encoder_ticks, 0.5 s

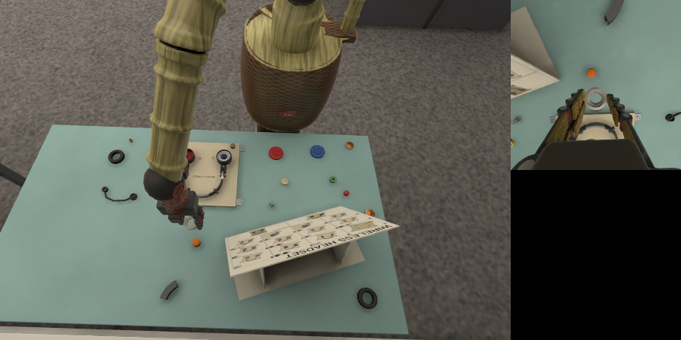R joints 28 54 7 86 0 33 -28, 617 -313 95, 0 0 -100, 0 -100 0, 46. Torso joints 361. Base. Camera 851 -122 887, -47 1 -88, -3 100 2
2369,2660,2122,3030,2052,2422,1724,46,361,0,0,2048

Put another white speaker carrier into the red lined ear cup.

2467,2555,2190,3182,2046,2312,1631,37,361,0,0,2048
